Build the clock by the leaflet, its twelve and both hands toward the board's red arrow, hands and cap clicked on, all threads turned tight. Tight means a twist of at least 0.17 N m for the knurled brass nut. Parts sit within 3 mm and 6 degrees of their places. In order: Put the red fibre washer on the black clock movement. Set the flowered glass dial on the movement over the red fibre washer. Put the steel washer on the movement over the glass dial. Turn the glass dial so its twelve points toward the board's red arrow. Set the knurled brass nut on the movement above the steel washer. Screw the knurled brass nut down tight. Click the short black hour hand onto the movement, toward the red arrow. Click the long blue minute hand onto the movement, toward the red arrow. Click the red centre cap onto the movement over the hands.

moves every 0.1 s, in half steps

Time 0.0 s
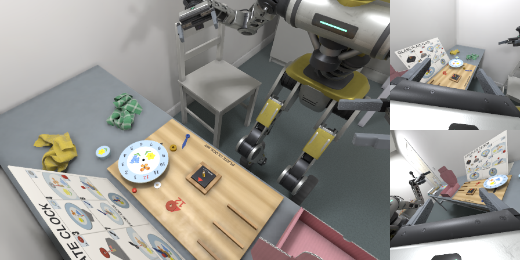C550 R498603438510508401407536493110e554631512 L566585326404516522525525594110e648640333

hold
B505500500
B518500500
B534500500
B547500500
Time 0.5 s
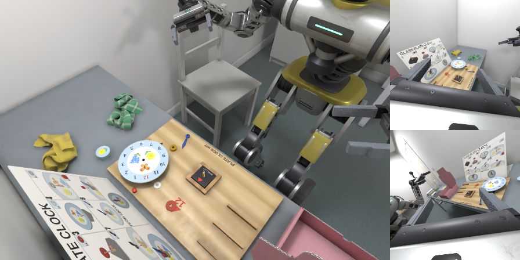C550 R491602432510508401407536494110e549631507 L559585319404516522525525594110e644640328

B552500500
B550500500
B540500500
B525500500
hold
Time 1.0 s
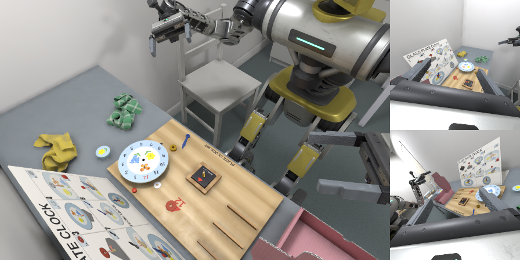C550 R476603417510508401407536493110e533631491 L544586304404516522525524594110e627640312

hold
hold
hold
hold
hold
L480512504500500494500
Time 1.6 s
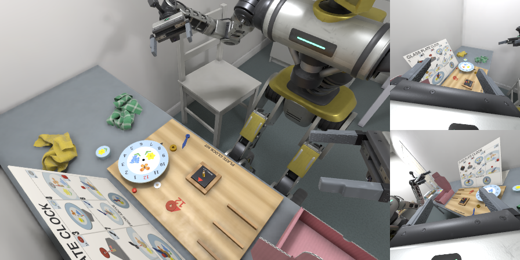C550 R477603418510508401407536493110e533631491 L545585305404516522525525594110e627640312

L455526510500498485460
L433542513499496477460
L423558514498496470460
L418568515499496468473e452486479
L420572516499496468500e443490487
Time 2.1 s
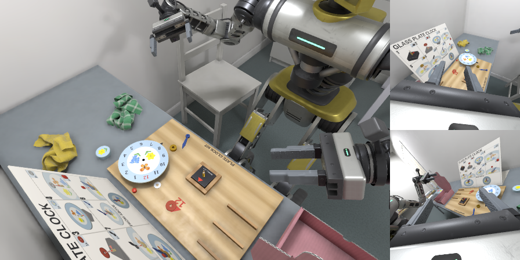C550 R477603417510508401407536494110e533631491 L530596308408534519527520594046e620636307

L423574514499496468500e440492490
L425576515499496468500
L425576515499496468500
L426576516499496468500
L427576514498494470500
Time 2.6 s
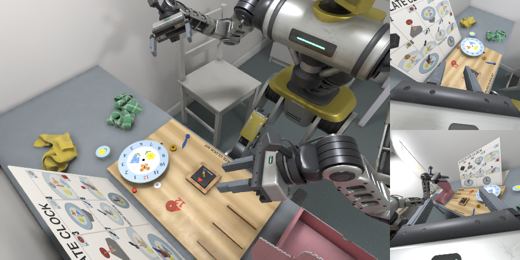C550 R477603417510508401407536494110e533631491 L507617313422561516529512595044e603633305

L429578514498494470500
L431580515499496468500e427488520
L431580515499496468500e426486524
L433582513498496470500e427482526
L436582512498496470500e429478529
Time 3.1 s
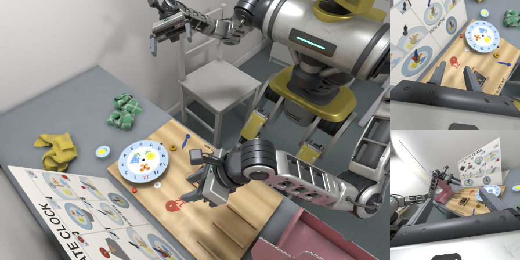C550 R477603417510508401407536494110e533631491 L489639316441580512527506596044e584629310

L440584511498496470500
L444584512498496470500
L457574510499496475500
L471558506499498483500
L484534504500498492500
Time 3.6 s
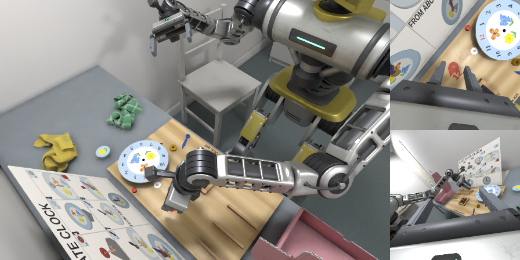C550 R477603418510508401407536494110e533631491 L476658319462592510525500597044e568622318

L495514503
L500502500500500500500
hold
hold
hold
L500514500
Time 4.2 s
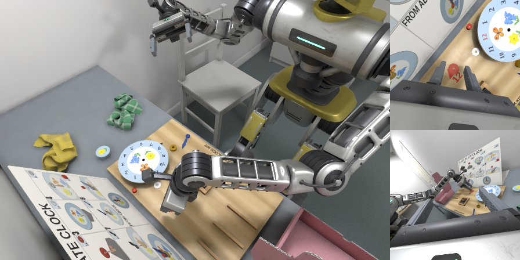C550 R477603418510508401407536493110e533631491 L475660319463592509525500597044e567621319

L500528500
L501534502
L499528502
L500520500
L500512500
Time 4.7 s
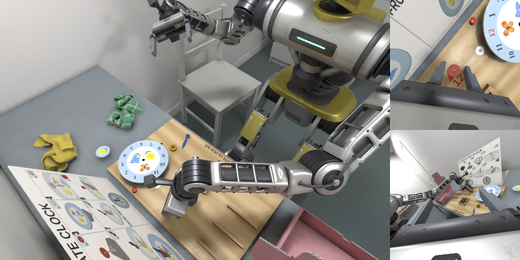C550 R477603418510508401407536493110e533631491 L475667319463592510525500597044e567623320

hold
L502506501
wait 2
L502504501
L502502501500500500496
hold
L500502500500500500496
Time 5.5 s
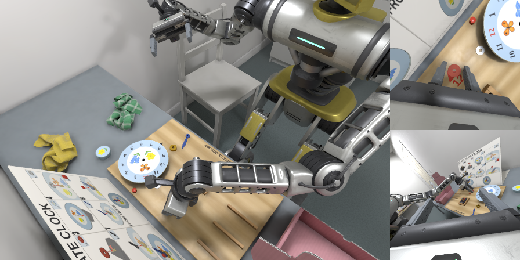C550 R477603418510508401407536493110e533631491 L475667319462592510525500597039e568624320

hold
L500502500501500498496
hold
L500502500500500500496
hold
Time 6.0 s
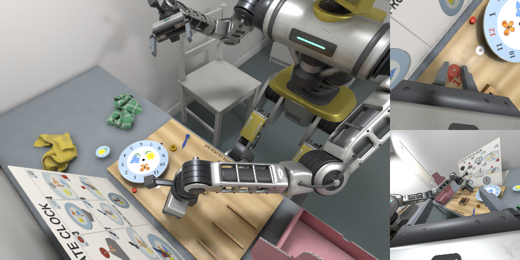C550 R477603418510508401407536493110e533631491 L476667319463592510525500597030e568623320

hold
hold
L505486504500498500496
L515468513500496500500e509510498
L531452528500490500500
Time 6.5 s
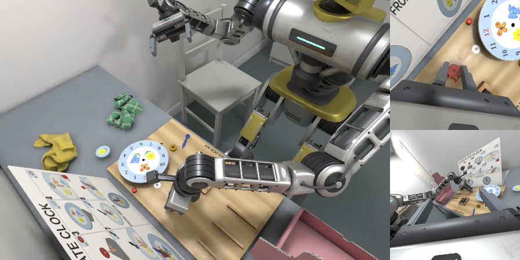C550 R477603417510508401407536493110e533631491 L478663321462592509523500597030e569624320

L548448543500486500500
L562454556499484498500
L569464562501484498500e538522484
L566476559500486500500e535508473
L559486553501488498500e530498469
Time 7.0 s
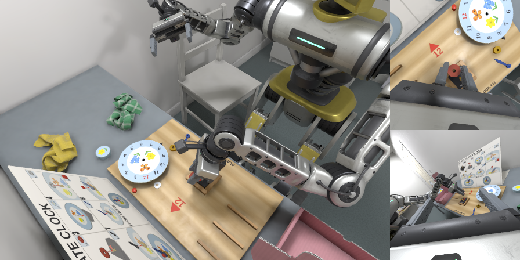C550 R477602418510508401407536493110e533631491 L494653335461592503509501600030e578630316

L544496540501490498500e520492475
L528502525e513498485
L513504512502498501500e507502496
L505506506
hold
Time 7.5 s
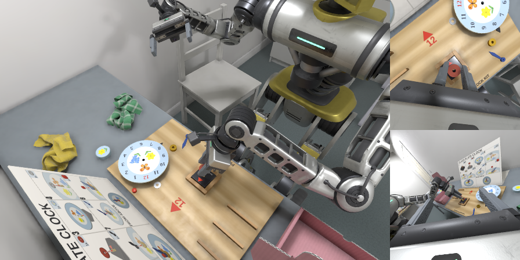C550 R477602417510508401407536493110e533631491 L499653340461592502505500600030e582630313

hold
hold
L498504499
L496510499
L498516499
L500520500
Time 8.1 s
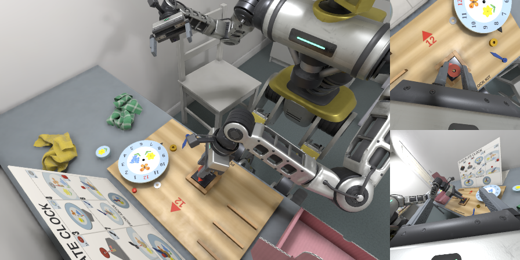C550 R477603417510508401407536493110e533631491 L499655340461592502505500600030e582631313

L500524500
L500524500
L500524500
L500522500
L501516498
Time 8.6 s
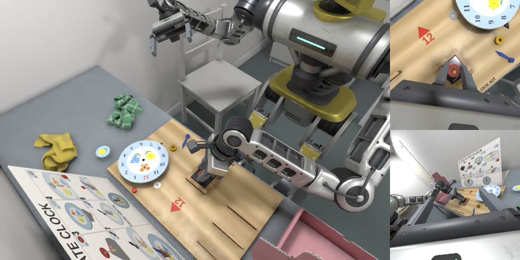C550 R477603418510508401407536493110e533631491 L499661340461592502505500600030e584633314

L500510500
hold
hold
hold
R498508487498504493500 L500500500500500500514
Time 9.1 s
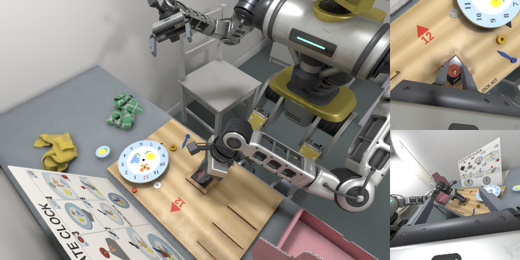C550 R477603418510508401407536493110e533631491 L499663340461592502505500600030e584633314

R493518473496510484460 L500498500
R491528462497516476460 L500482500
R490538455497520470461 L501462498499500498500
R491544453495520467500 L507442496497498495500
R491546453495520467500 L516426494494492492500e471452472
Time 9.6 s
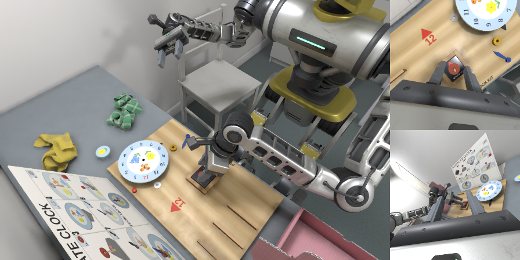C550 R475611407497503400417556504053e539634489 L499656340463593501505501600044e582630313

R490548455495522467500 L533416489490486484500e466424454
R490548455495522467500 L546412478487480480500e466404446
R492548458495522467500 L556410467486478477500e476396447
R492548458495520469500 L562412460487476480500e490394451
R492550458495520469500 L564418452488476484500e509394450
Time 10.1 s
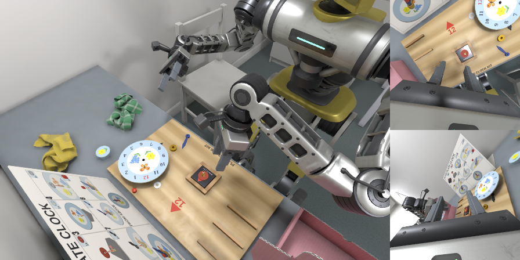C550 R472623395479502402439578515053e545636486 L512632333479597485488512599044e576606300

R490550457495520467500 L565426444491476489500e533398447
R492550458495522467500 L565434436495476496500e555404448
R491552460495522467500 L567448430499476502500e580414449
R491552460495520467500 L565472423502474507500e602432451
R491552460497520468500e489508497 L557498421505474512500e616452462
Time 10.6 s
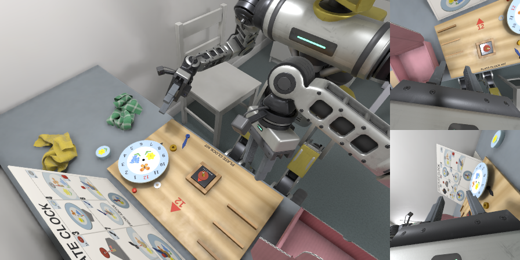C550 R470636385463505407466592519053e545638483 L527617318485596478470517594044e593583286

R493552462495520467500e498526470 L541532433509474517500e610494474
R493552462495520467500e530544434 L524558447513474520500e592528486
R491554462495520467500e553552405 L508566465511478518500
R492552464495520467500e558542398 L499556481508484515500
R493546473497516474500e546528416 L495534494503492509500
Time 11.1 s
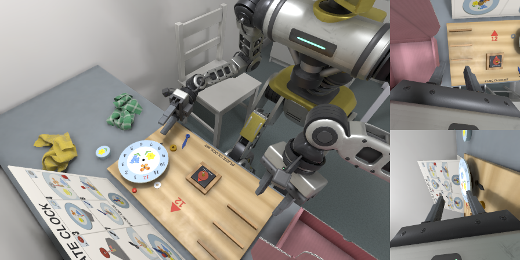C550 R468650375449514415498598517053e552648465 L535629304475595482448502585044e614587283

R498538480499512481500e532516441
R498524491499506489500e516506469 L500500500500500500500
R499510498e505502491
hold
R500502500
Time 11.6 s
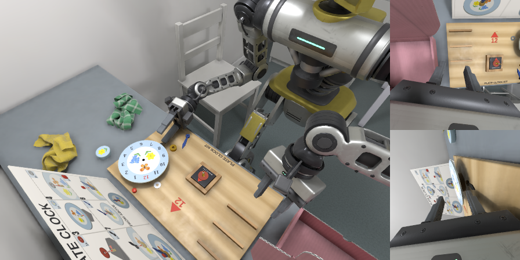C550 R467656371445519419511598516053e556650457 L534631304473595482446500584044e614588283

hold
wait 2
R495500494
R491500489
R487502481
R485502479
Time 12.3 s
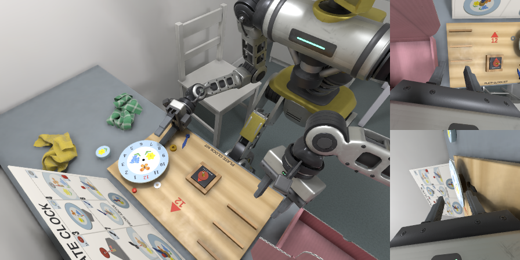C550 R465657369445519419511598516053e555651455 L534631304473595482446500584044e614588283

R487502481
R489502486500500500484
R494500492
R499498498
hold
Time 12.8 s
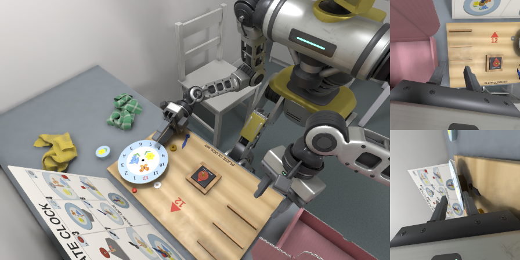C550 R463657366445519418511598516037e553653451 L534631304473595482446500584044e614588283

R500498500
R500500500500502500481
R500498500
R500498500500500500500
hold
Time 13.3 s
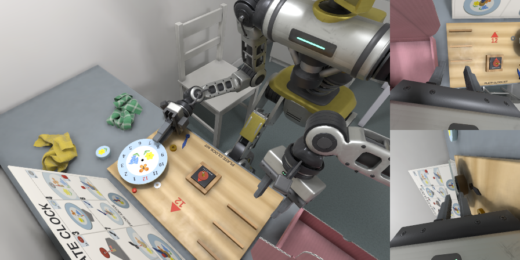C550 R463657366445519419511598516018e553653450 L534631304473595482446500584044e614588283

hold
R500498500500500500482
hold
hold
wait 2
R511486499500496500500
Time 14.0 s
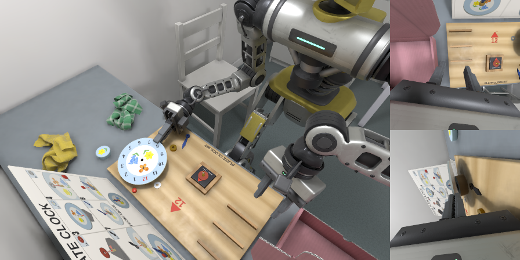C550 R463656366445519419511598516003e553653450 L534631304473595482446500584044e614588283

R526470495499492502500
R556460488497484503500e508492528
R584462479496474501500e510486545 L500500500
R603470477496468501500e512482552
R610482474495468503500e512480552
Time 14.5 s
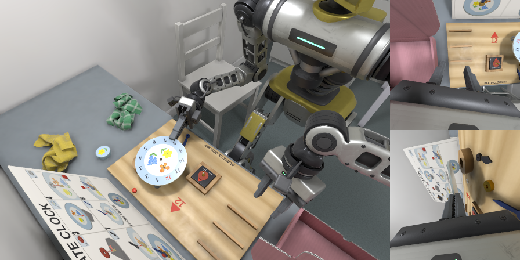C550 R480649362460519410508598517003e556650457 L534631304473595482446500584044e614588283

R610496474495470503500e508480550
R603504477496470501500
R581510480496476501500
R554512487498484501500
R527510493
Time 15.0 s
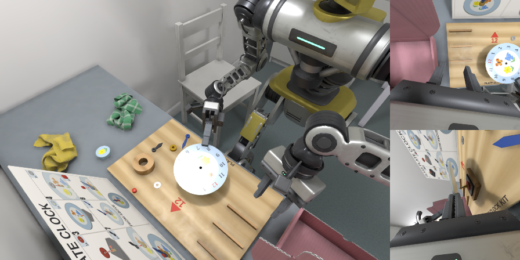C550 R503650357482516403503599516003e557646467 L534631304473595482446500584044e614588283

R509504498
R500502500
hold
hold
R500496500496500501500
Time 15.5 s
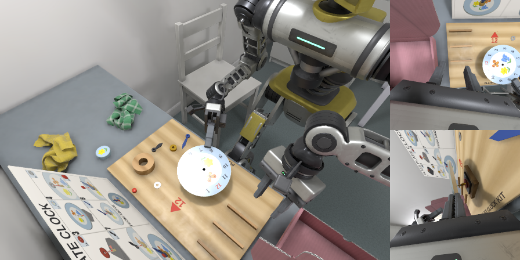C550 R504651357482517403503599516003e557646468 L534631304473595482446500584044e614588283

hold
hold
R500502500
R500508500
R500512500
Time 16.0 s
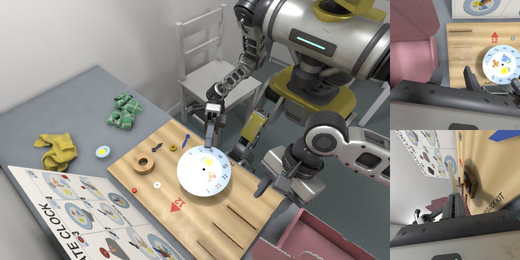C550 R504652357482515403503599515003e556646469 L534631304473595482446500584044e614588283

R500516500
R502518501
R500518500
R500516500
R500514500
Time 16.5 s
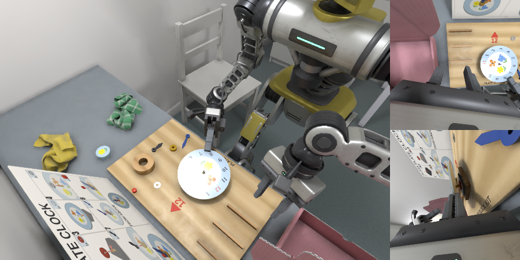C550 R504657357482515403503599515003e554646470 L534631304473595482446500584044e614588283

R500510500
R500506500
hold
hold
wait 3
R501496498
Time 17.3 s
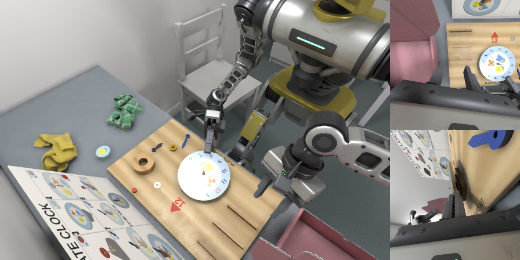C550 R504659357482515403503599515003e553645471 L534631304473595482446500584044e614588283

hold
R500496500
hold
hold
R501498498500500500510 L476504510500502500500
